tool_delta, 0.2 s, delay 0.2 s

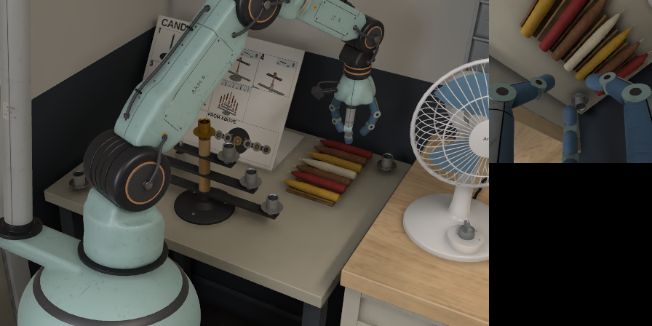R 268 899 1506, 2 100 2, 29 -3 96, 43, tips 0 -29 147, 26 15 147, -26 14 146. Base. Camera 1039, 1 55 83, 100 -2 0

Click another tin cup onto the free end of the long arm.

R436559536495499474501t500500500i500499500m500500500 B500500500
